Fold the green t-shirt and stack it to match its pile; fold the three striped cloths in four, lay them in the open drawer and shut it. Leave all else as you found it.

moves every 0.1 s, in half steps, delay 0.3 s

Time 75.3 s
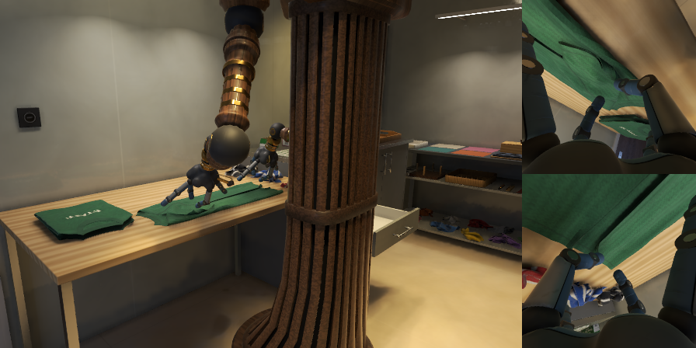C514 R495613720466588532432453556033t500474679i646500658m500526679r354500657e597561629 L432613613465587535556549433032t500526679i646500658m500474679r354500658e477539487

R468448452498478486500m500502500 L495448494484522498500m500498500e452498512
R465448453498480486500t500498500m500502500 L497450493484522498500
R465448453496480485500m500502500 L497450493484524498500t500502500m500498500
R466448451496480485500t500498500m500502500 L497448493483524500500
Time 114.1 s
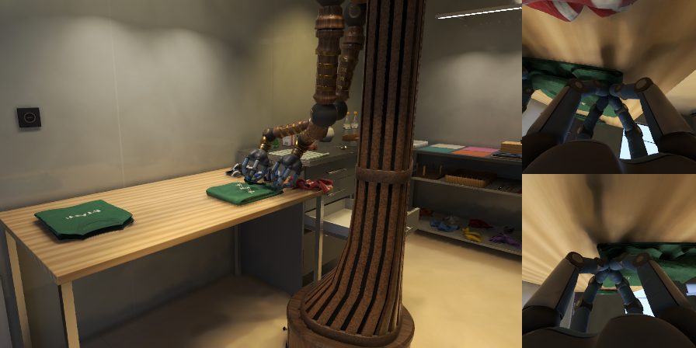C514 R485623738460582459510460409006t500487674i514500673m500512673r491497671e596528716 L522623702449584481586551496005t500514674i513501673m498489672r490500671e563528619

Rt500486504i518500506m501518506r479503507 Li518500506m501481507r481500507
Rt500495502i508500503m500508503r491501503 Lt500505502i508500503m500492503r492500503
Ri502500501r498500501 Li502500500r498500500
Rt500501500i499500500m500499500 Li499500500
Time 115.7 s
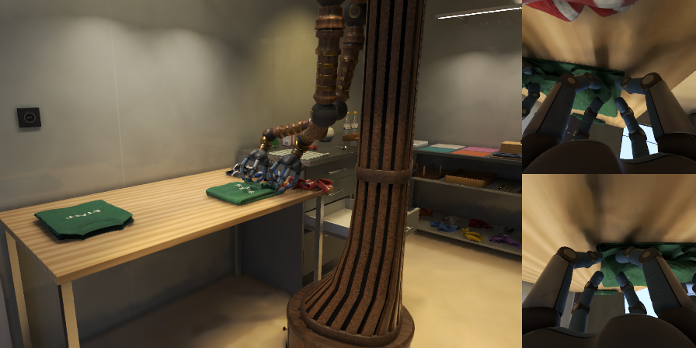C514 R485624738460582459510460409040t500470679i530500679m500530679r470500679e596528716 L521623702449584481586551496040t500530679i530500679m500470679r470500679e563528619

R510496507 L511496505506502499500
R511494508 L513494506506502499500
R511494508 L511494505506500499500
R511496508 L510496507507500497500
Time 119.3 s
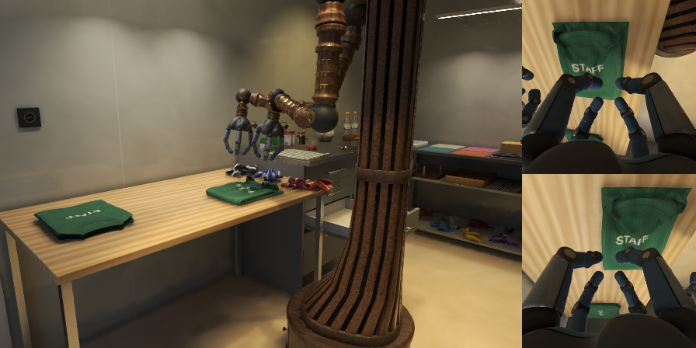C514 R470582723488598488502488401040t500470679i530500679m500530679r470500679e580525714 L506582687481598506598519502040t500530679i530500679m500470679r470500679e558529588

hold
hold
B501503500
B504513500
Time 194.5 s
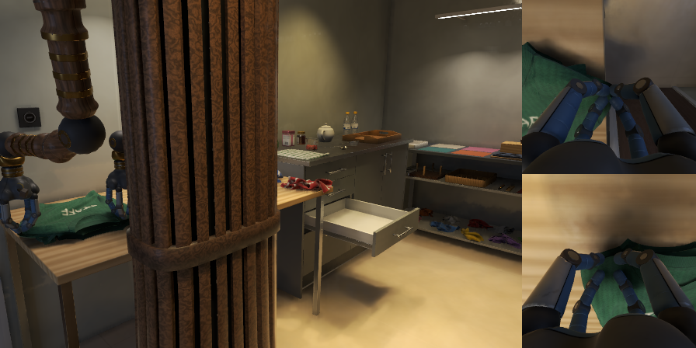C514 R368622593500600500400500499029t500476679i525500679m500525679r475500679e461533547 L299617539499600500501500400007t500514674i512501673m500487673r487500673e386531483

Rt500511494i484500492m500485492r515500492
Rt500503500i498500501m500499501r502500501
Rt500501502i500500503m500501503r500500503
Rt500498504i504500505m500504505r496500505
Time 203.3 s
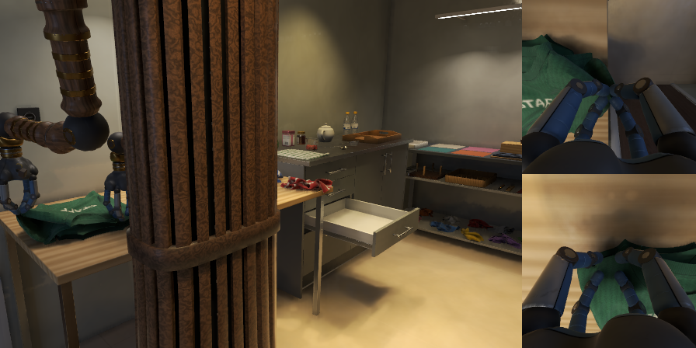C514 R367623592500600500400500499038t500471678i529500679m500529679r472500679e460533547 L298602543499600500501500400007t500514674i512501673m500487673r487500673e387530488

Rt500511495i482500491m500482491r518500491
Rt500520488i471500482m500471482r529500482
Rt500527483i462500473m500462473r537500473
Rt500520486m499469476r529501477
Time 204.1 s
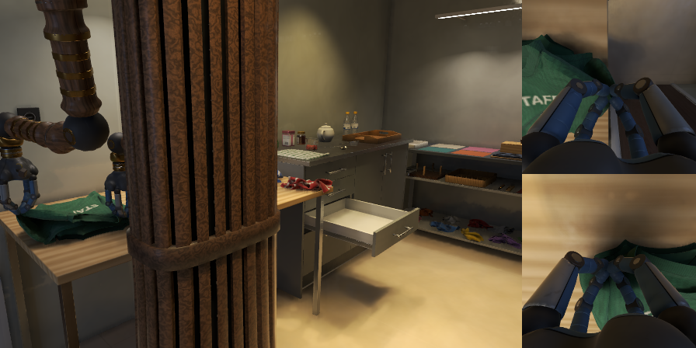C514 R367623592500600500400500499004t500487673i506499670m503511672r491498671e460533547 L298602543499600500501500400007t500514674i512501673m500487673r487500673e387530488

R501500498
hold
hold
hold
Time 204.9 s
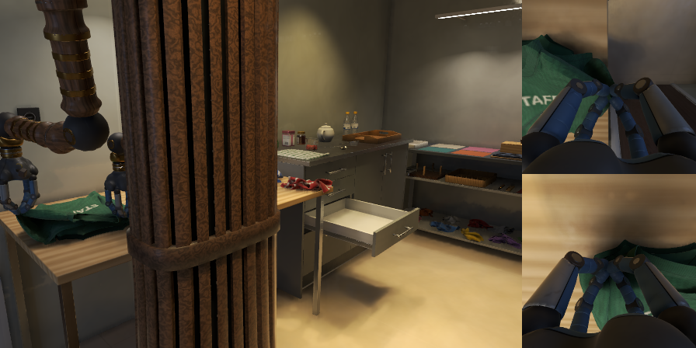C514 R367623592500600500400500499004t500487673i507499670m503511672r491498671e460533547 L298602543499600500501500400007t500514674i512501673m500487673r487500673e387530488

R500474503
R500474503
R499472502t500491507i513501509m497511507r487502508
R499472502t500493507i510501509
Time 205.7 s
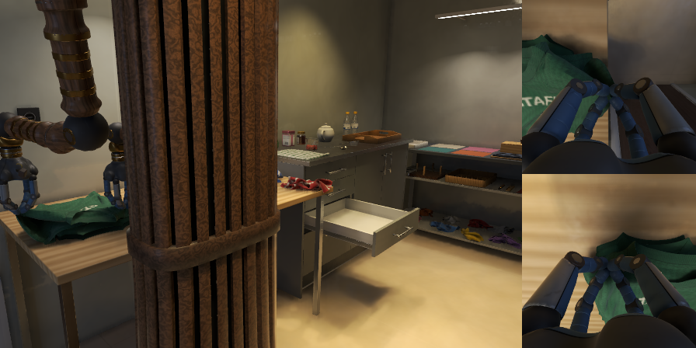C514 R366613593500600500400500499015t500482677i512499676m500517677r485500676e460533547 L298602543499600500501500400007t500514674i512501673m500487673r487500673e387530488

Rt500505500i495500500
Rt500505500i494500500
Rt500505500i494500500
Rt500506500
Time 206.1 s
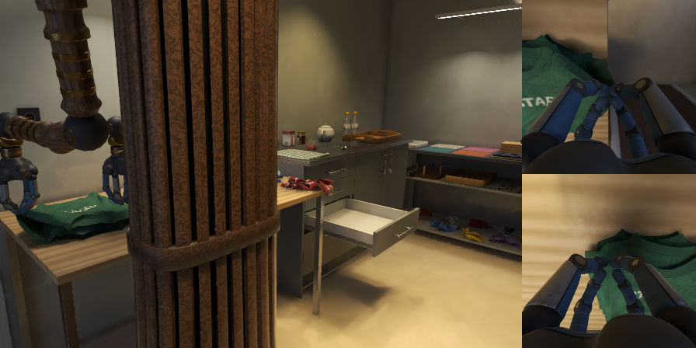C514 R366608593500600500400500499017t500486679i513500679m500522679r479500679e460533548 L298602543499600500501500400007t500514674i512501673m500487673r487500673e387530488

Rt500505497i493499496m500495498r505500498
Rt500505497i491498495m500493498r507500498
Rt500504498i496498498m500495500r505500500
Rr503500501
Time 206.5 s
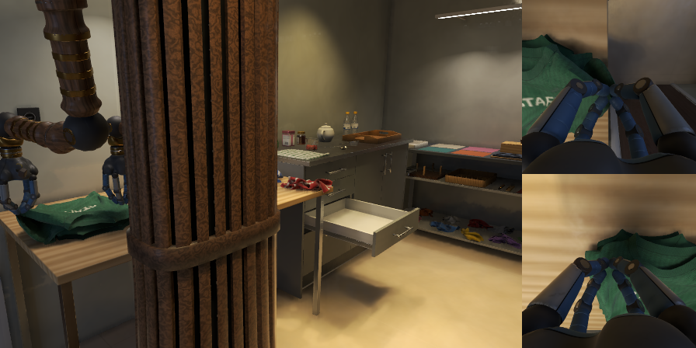C514 R366608593500600500400500499014t500489680i510502681m500522679r479500679e460533548 L298602543499600500501500400007t500514674i512501673m500487673r487500673e387530488

Rt500504499m500497501r503500501
Rt500503499m500495500r505500500
Ri496498498m500494500r506500500
Rm500494499r506500499
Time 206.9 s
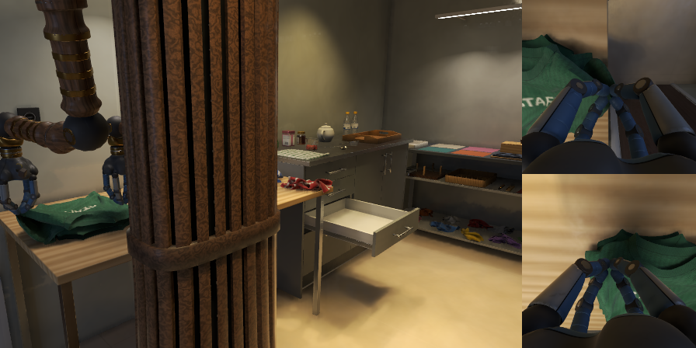C514 R366608593500600500400500499008t500491680i510503681m500518679r484500679e460533548 L298602543499600500501500400007t500514674i512501673m500487673r487500673e387530488

Rm500493499r507500499
Ri496499498m501492499r508500499
Rt500503498
Rt500505497i493499496m501494496r507500496
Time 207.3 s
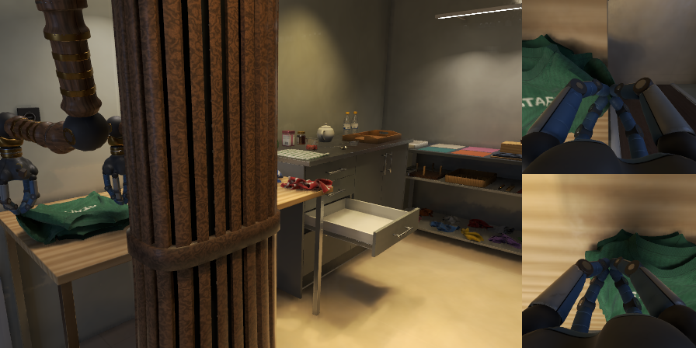C514 R366608593500600500400500499005t500490681i510502681m499515680r487500680e460533548 L298602543499600500501500400007t500514674i512501673m500487673r487500673e387530488

Rt500506496i492499495m501492495r508500494
Rt500507496i491500495r508500494
hold
Rt500506497i492500496r508500496
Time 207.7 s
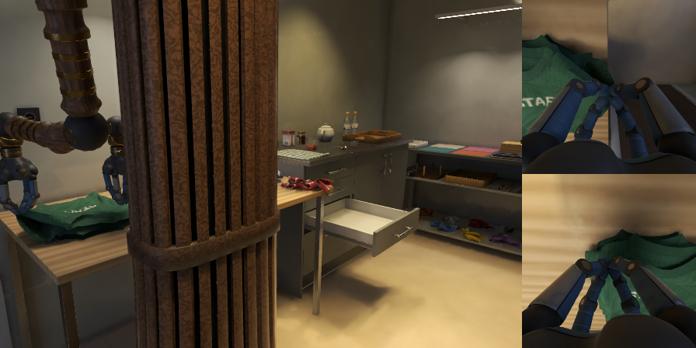C514 R366608593500600500400500499003t500489681i511501681m499512681r488500682e460533548 L298602543499600500501500400007t500514674i512501673m500487673r487500673e387530488

Rm501493496
Rr508501496
Rm500493496
Rt500505497i493500496
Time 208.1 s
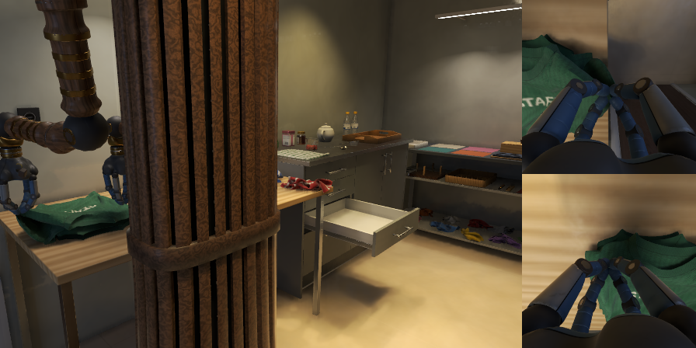C514 R366608593500600500400500499003t500490680i510502681m499512680r488500680e460533548 L298602543499600500501500400007t500514674i512501673m500487673r487500673e387530488

hold
hold
Ri493500496
Rm500493496r507501496
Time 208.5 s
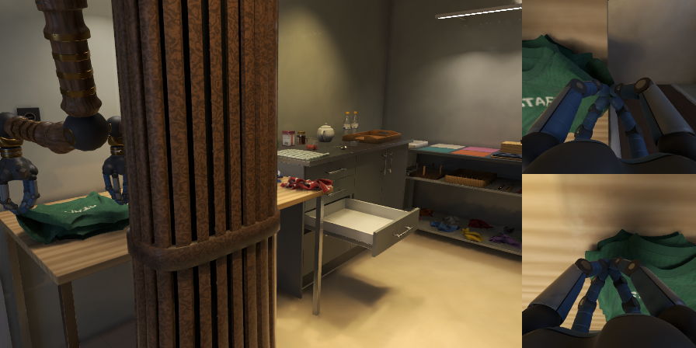C514 R366608593500600500400500499003t500490680i510502680m499513680r488501680e460533548 L298602543499600500501500400007t500514674i512501673m500487673r487500673e387530488

hold
Rt500504497i494501496
hold
hold
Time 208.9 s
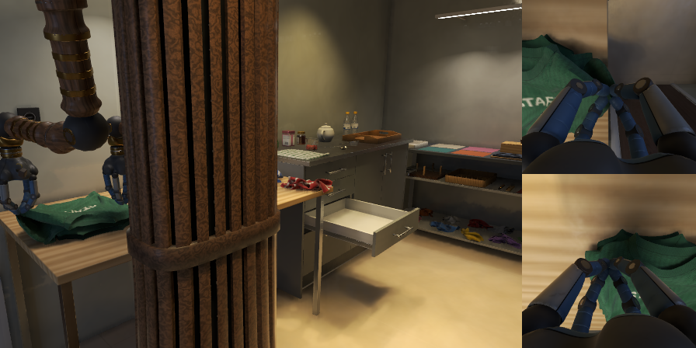C514 R366608593500600500400500499003t500490680i510502680m499513680r488501680e460533548 L298602543499600500501500400007t500514674i512501673m500487673r487500673e387530488

Rm500494496
hold
hold
Ri494500497m499494497
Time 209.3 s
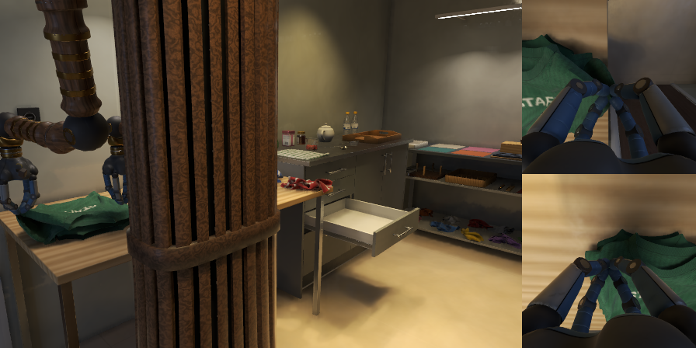C514 R366608593500600500400500499003t500490679i510502680m499513680r488501680e460533548 L298602543499600500501500400007t500514674i512501673m500487673r487500673e387530488

hold
Rt500503498i495500497r506501497
R501500498t500501498i498500498m499496497r503501497 L503504500
R500502497t500496499i503500499m499500498r499502498 L506508499
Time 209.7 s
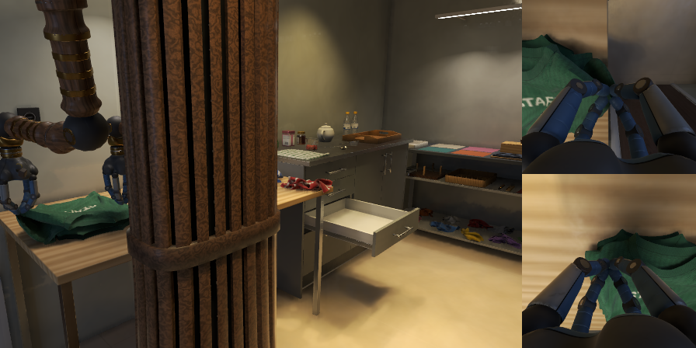C514 R366608593500600500400500499003t500490679i510502680m498513680r488501680e460533548 L298602543499600500501500400007t500514674i512501673m500487673r487500673e387530488

R498504499t500490499i510500499m499505499r493502499 L506510499
R498506499t500493500i507500500m500503500r495502500 L504510498
R498504499t500491501i510500501m500507501r491501501 L504508498
R498504499i506499501 L506508499
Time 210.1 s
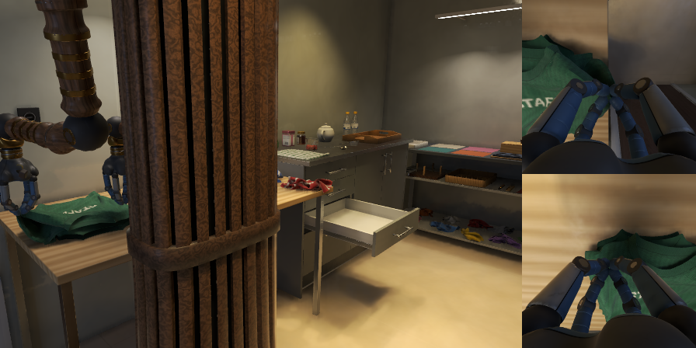C514 R365609593500600500400500499005t500489678i511502679m498514679r487501679e459533548 L298603543500600500501500400007t500514674i512501673m500487673r487500673e387530487

R500504497t500494500i507499500m501508500r493499500 L506510499
R500504497t500497500i504499500m501504500r496499500 L506510499
R500504500t500495500i506499500m501507500r494499500 L506510499
R500504500i504499500m501504500r496499500 L504510498
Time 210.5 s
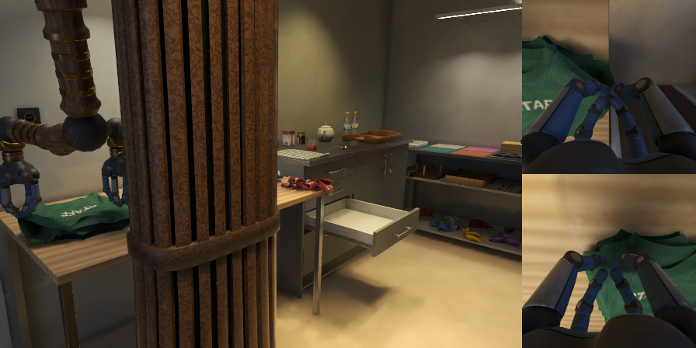C514 R365610593500600500400500499022t500479679i521502679m498520679r479503679e459533548 L299605543499600500501500400007t500514674i512501673m500487673r487500673e387530486

R500506497t500494500i506499500m501507500r494499500 L504508498
R500506497t500497500i503500500m501503500r497499500 L504508501
R498504499t500494500i507500500m500507500r493499500 L504510501
R498504499t500497500i503500500m500503500r497499500 L506510499
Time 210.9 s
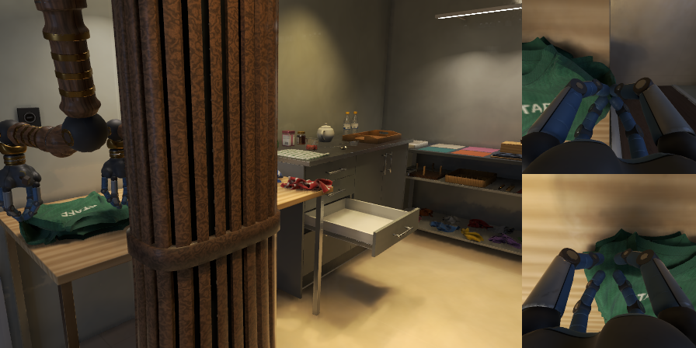C514 R364611593500600500400500499032t500474679i526501679m499525679r474502679e458533548 L300608543500600500501500400007t500514674i512501673m500487673r487500673e387530486

R500504497t500493500i507499500m500507500r493499500 L506508499
R501504498t500497500i503499500m500503500r497500500 L506508499
R501504498t500493500i508500500m500508500r492500500 L506510499
R500506500 L506508499
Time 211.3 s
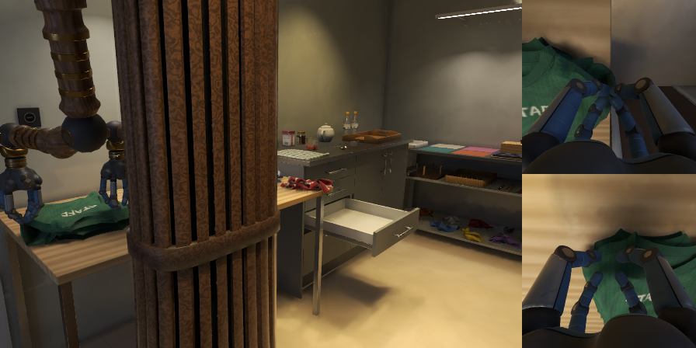C514 R364613593500600500400500499045t500467679i532501679m500532679r468500679e458533548 L300611543500600500501500400007t500514674i512501673m500487673r487500673e387530485

R498510499 L504504498
R501512498i502500500 L501502498
R504514498 L501502498
R503514500
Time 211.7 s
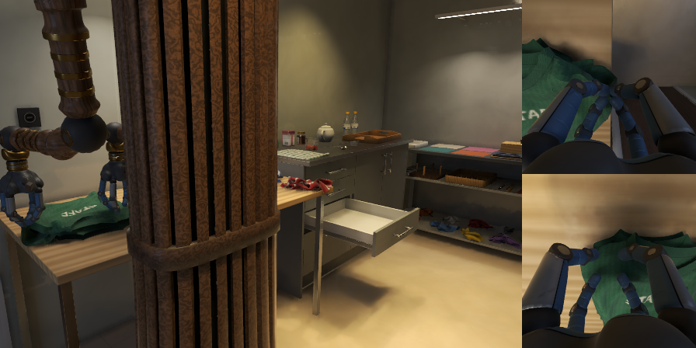C514 R363614593500600500400500499058t500461679i539500679m500539679r461500679e458533549 L301613543499600500501500400007t500514674i512501673m500487673r487500673e387530485

R501514498 L503500500
R501514498 L503500500
R501514498
R501514498 L501500498
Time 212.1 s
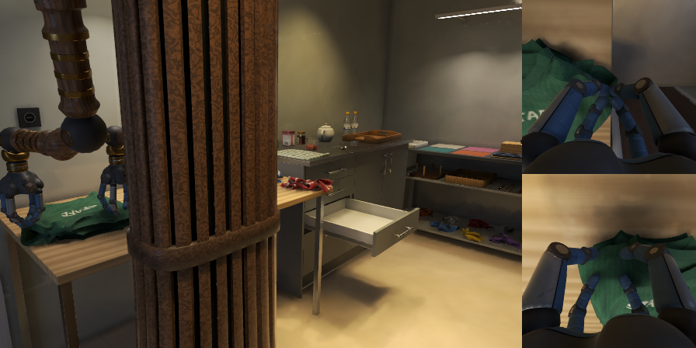C514 R363618593500600500400500499062t500460679i541500679m500541679r459500679e457533549 L301614543500600500501500400007t500514674i512501673m500487673r487500673e387530485

R501514498 L501502498
R503512500
R503508500m501500500
hold
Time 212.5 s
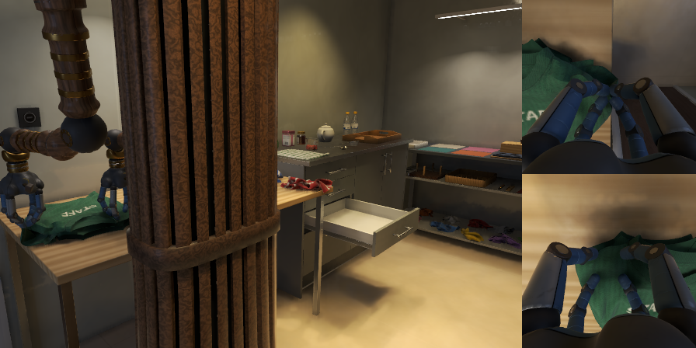C514 R363621593500600500400500499061t500460679i541500679m500541679r459500679e457533549 L301614543499600500501500400007t500514674i512501673m500487673r487500673e387530485

hold
Rr499500500
Rm500501501
R503504500
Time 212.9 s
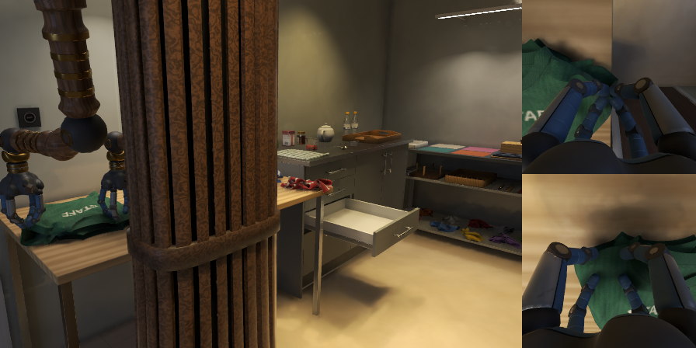C514 R363623593500600500400500499061t500460679i540500679m500540678r460500679e456533549 L301614543499600500501500400007t500514674i512501673m500487673r487500673e387530485

hold
hold
Rt500502500i498500500m500498500r501500500
Rt500508500i492500500m500495500r507500500
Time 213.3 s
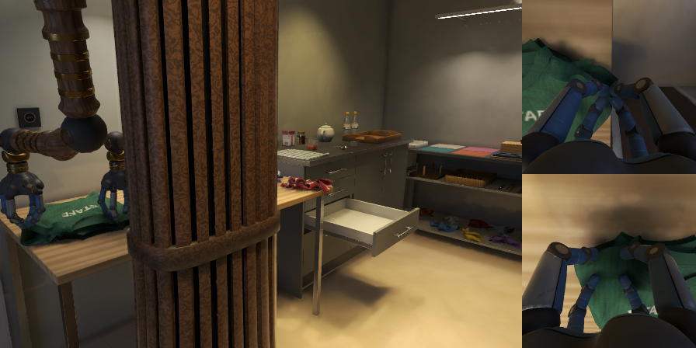C514 R363623593500600500400500499061t500460679i540500679m500540679r460500679e456533549 L301614543499600500501500400007t500514674i512501673m500487673r487500673e387530485

Rt500510500i490500500r510500500
Rt500504500i495500500m500495500r504500500
Rt500503500i495500500m500495500r505500500
Rm500495500
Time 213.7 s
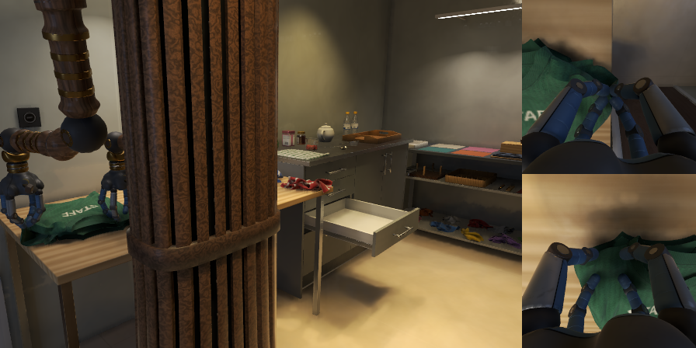C514 R363623593499600500400499499057t500462679i539500679m500539679r461500678e456533549 L301614543499600500501500400007t500514674i512501673m500487673r487500673e387530485

Rt500499500i499500500m500498500r501500500
Rt500511495i484500493m500484493r516500493
Rt500521489i470500483m500470484r530500484
Rt500530483i459500472m500458473r541500473
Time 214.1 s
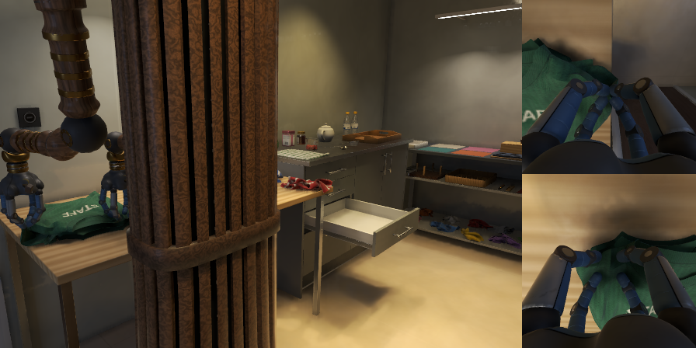C514 R363623593499600500400499499048t500468679i532500679m500535679r466500679e456533549 L301614543499600500501500400007t500514674i512501673m500487673r487500673e387530485

Ri469500478
Rt500517490i476500484m500475483r524500484
hold
R501500498i476500483m500474483
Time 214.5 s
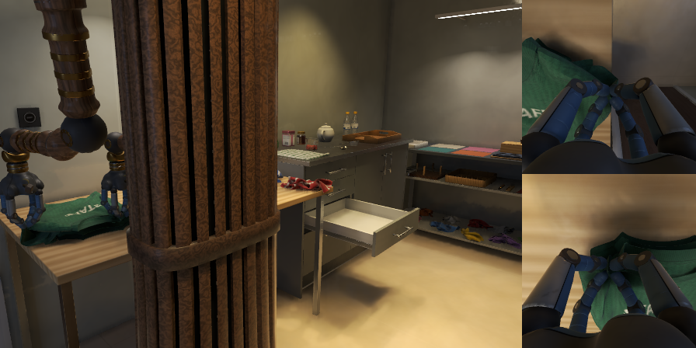C514 R363623593500600500400500499013t500483672i512500669m500516670r486500669e456533549 L301614543499600500501500400007t500514674i512501673m500487673r487500673e387530485

Rt500518488i475500481m500473481r525500482
Rt500519488i474501481
hold
hold
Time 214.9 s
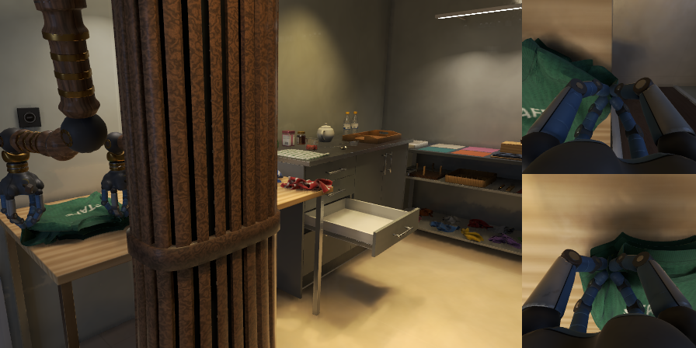C514 R363623593500600500400500499012t500484673i512499670m500515671r487500670e456533549 L301614543499600500501500400007t500514674i512501673m500487673r487500673e387530485

Rt500519487m501472480r526500481
Ri473500480
hold
Rt500520487
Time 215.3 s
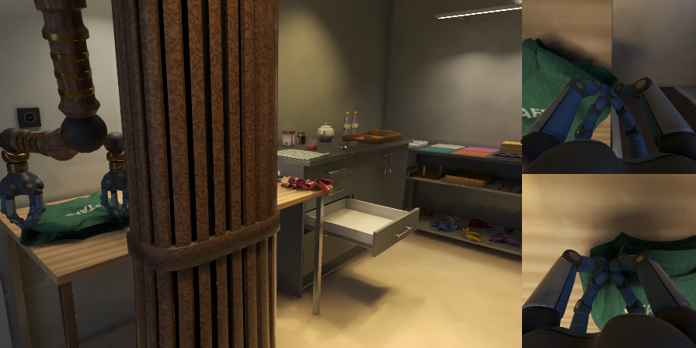C514 R363623593500600500400500499012t500484673i512500671m499515672r487500671e456533549 L301614543499600500501500400007t500514674i512501673m500487673r487500673e387530485

R503496500
R503490500r527500480 L503494500
R500484500m500471479 L502490501
R500482500i472500479 L500490500
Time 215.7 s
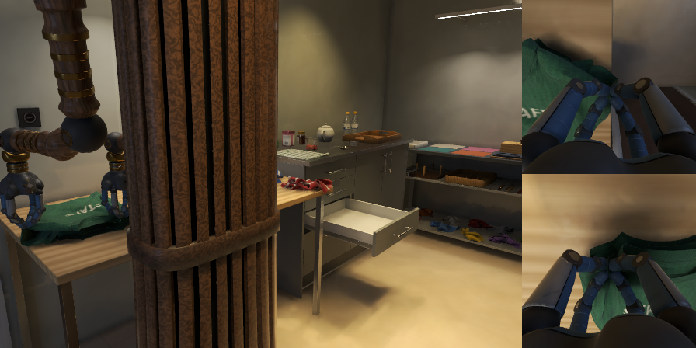C514 R363623593500600500400500499012t500484673i512500671m500515672r487500671e456533549 L301614543499600500501500400007t500514674i512501673m500487673r487500673e387530485

R500482500 L500490500
R500482500t500521486 L502490501
R500482500r528500479 L502490501
R500482500 L503490500
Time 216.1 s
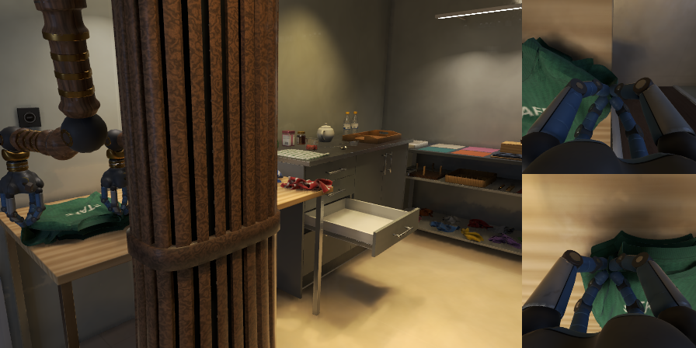C514 R363620593500600500400500499012t500484674i512500671m499515672r487500671e457533549 L301613544499600500501500400007t500514674i512501673m500487673r487500673e387530485

R500482500m501470478 L500490500
R500480500 L500490500
R500482500 L502490501
R502482501 L502490501
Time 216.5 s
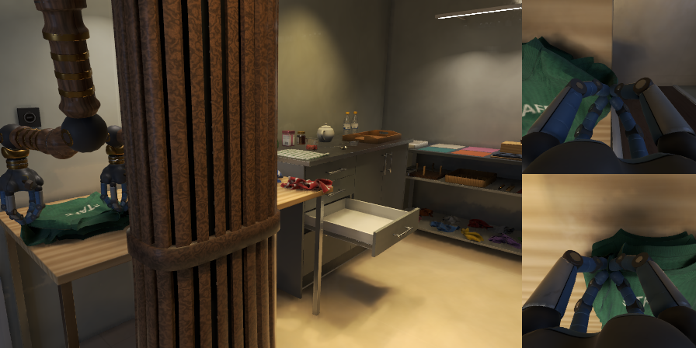C514 R363617593500600500400500499012t500484674i512500672m499515672r487500672e457533549 L301611544500600500501500400007t500514674i512501673m500487673r487500673e387530485

R500482500i471500478 L502490501
R500482500 L500492500e503496517
R500482500 L500492500
R502482501 L503490500
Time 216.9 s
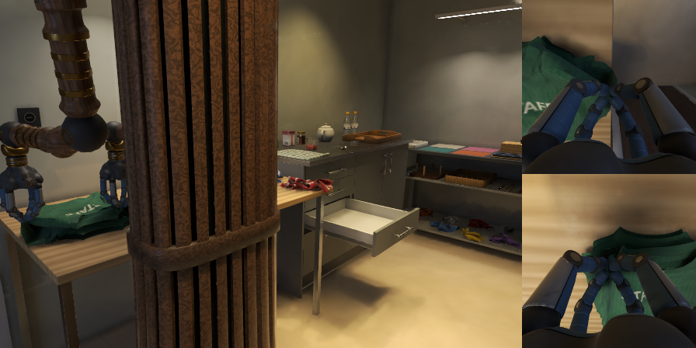C514 R363613594500600500400500499012t500484674i512500672m500515673r487500672e457533549 L300609544499600500501500400007t500514674i512501673m500487673r487500673e387530486

R500484500 L501492498
L501496498
hold
hold
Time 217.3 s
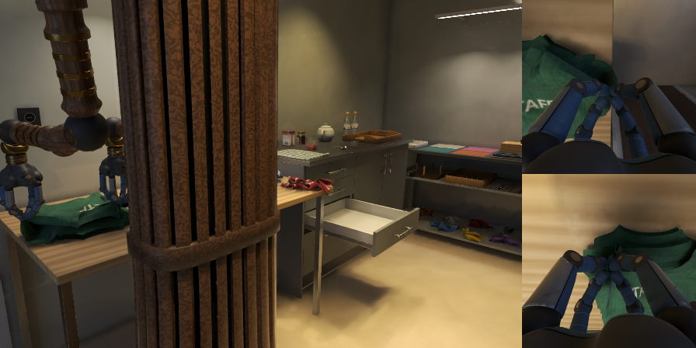C514 R362609594500600500400500499012t500484674i512500672m499515673r487500672e457533549 L300607545500600500501500400007t500514674i512501673m500487673r487500673e388530487

hold
hold
R495484507 L497484505
R488470514 L489470512
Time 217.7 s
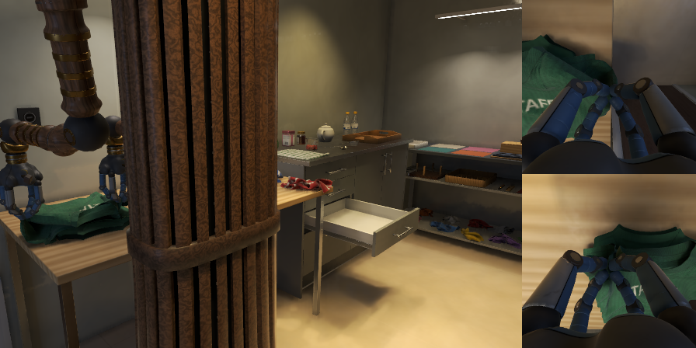C514 R362608594500600500400500499012t500484674i512500672m499515673r487500672e457533549 L300607545500600500501500400007t500514674i512501673m500487673r487500673e388530487

R484464516 L487464515
R487464515 L488466514
R488464514 L486466512
R486464512 L488466514
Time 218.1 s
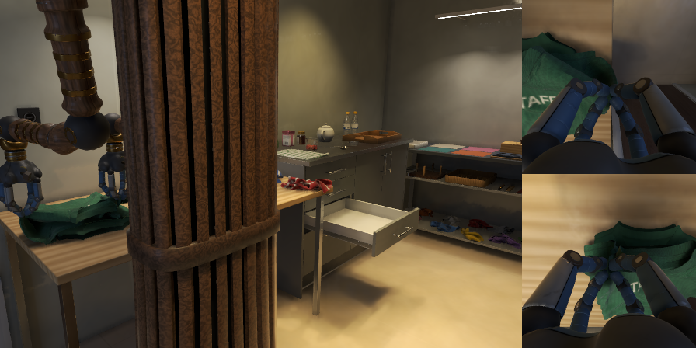C514 R361605596500600500400500499012t500484674i512500672m499515673r487500672e455532550 L299604546499600500501500400007t500514674i512501673m500487673r487500673e387529490

R486466512 L489466512
R488466514 L488466514
R487466515 L486468512e491482537
R487466515 L488466514
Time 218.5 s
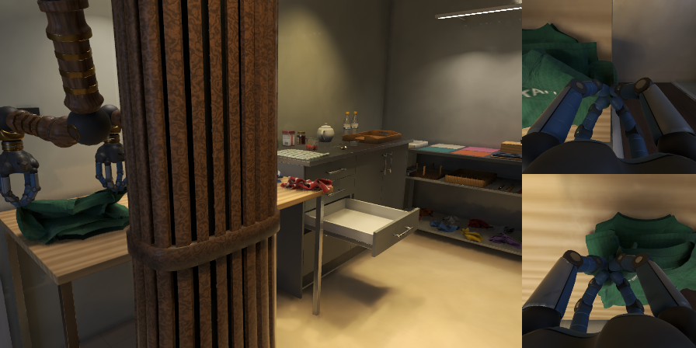C514 R357597599500600500400500499012t500484674i512500672m499515673r487500672e451531553 L295597549500600500501500400007t500514674i512501673m500487673r487500673e386527496

R487466515 L488466514
R485464514 L486466512
R486464512 L486466512
R488464514 L486466512
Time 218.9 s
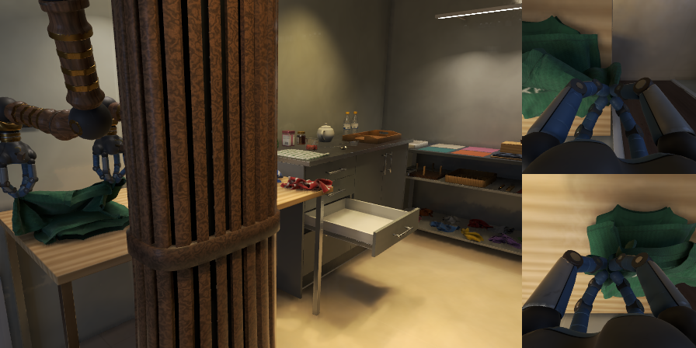C514 R354590602500600500400500499012t500484674i512500672m499515673r487500672e447530555 L292589553500600500501500400007t500514674i512501673m500487673r487500673e384524502

R488464514 L489468512
R486466512 L488468514
R485466514 L488466514
R488468514 L489468512
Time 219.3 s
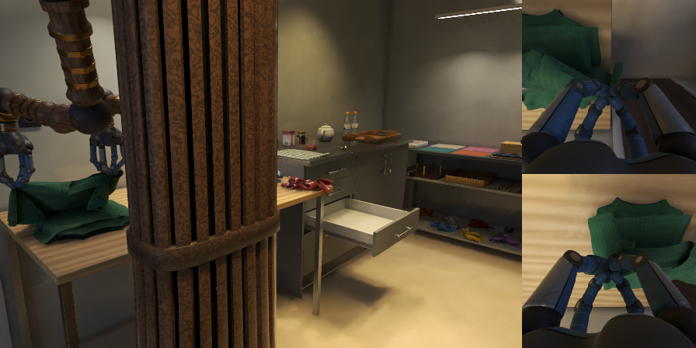C514 R350582606500600500400500499012t500484674i512500672m499515673r487500672e443528558 L289582556500600500501500400007t500514674i512501673m500487673r487500673e382521508

R493478507 L494480508
hold
L502498497
hold
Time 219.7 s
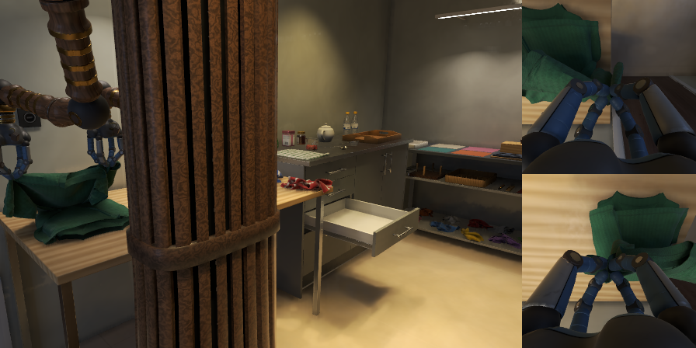C514 R347575609500600500400500499012t500484674i512500672m499515673r487500672e438526561 L286575559500600500501500400007t500514674i512501673m500487673r487500673e379518512

hold
R503496500 L501496498e499490512
R503488500e494486501 L501486498e499480512
R501474498e494472501 L503474500e495470507
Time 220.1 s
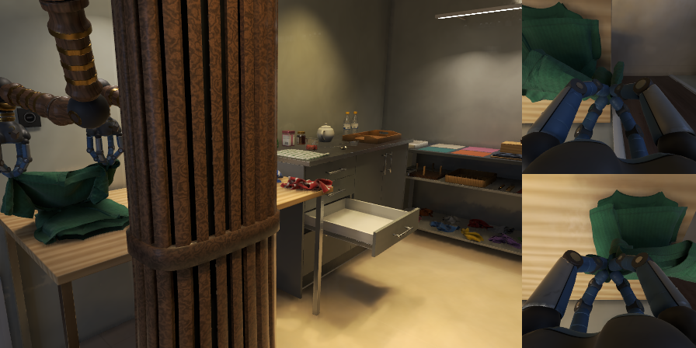C514 R347574609500600500400500499012t500484674i512500672m499515673r487500672e437526562 L285574559499600500501500400007t500514674i512501673m500487673r487500673e379517513

R501462498e495460504 L503462500e495460504
R504452498e494456505 L502452497e494454505
R504444498e494456505 L502444497e494454508
R501452498e492456504 L503450500e494456508
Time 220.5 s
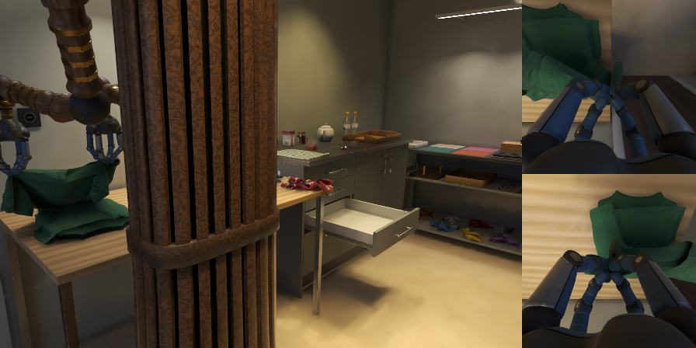C514 R347571609500600500400500499012t500484674i512500672m499515673r487500672e437523561 L285571559500600500501500400007t500514674i512501673m500487673r487500673e379514514

R501460498e492456504 L503458500e495456507
R501460498e495456504 L501462498e494456505
R503458500e495456504 L501460498e494456505
R503458500e495456504 L503458500e497456505
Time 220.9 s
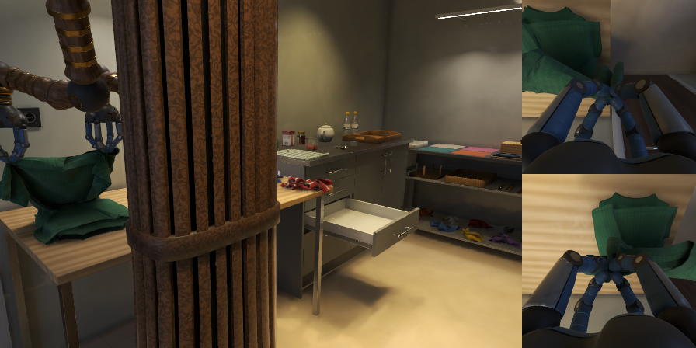C514 R347560609500600500400500499012t500484674i512500672m499515673r487500672e437514561 L285560559499600500501500400007t500514674i512501673m500487673r487500673e379505514

R502458497e495456504 L504458498e497456505
R502458497e495456504 L502458497e495456504
R501458498e495456504 L501458498e494456505
R501458498e495456504 L501458498e495456507
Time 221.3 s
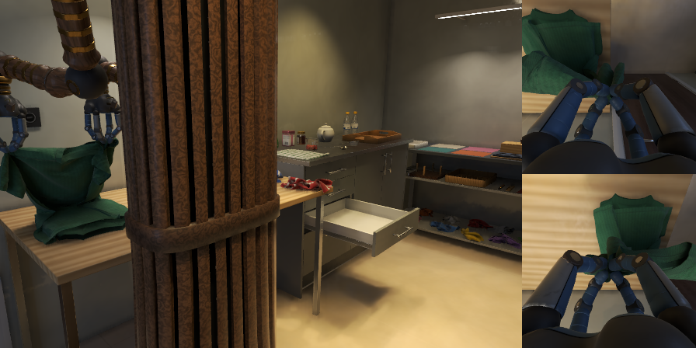C514 R347553609500600500400500499012t500484674i512500672m499515673r487500672e437504561 L285553559500600500501500400007t500514674i512501673m500487673r487500673e379496514

R503458500e495456504 L503458500e495456507
R503460500e495456504 L503460500e495456507
R501464498e495458504 L502464497e495456504
R502472497e496458502 L502472497e496458502
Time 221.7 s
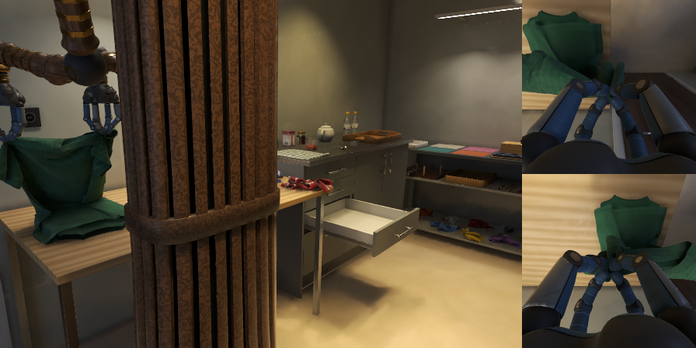C514 R347542609500600500400500499012t500484674i512500672m499515673r487500672e437495561 L285543559499600500501500400007t500514674i512501673m500487673r487500673e379487514

R504484498e496474502 L501484498e495472504
hold
R501498498
hold
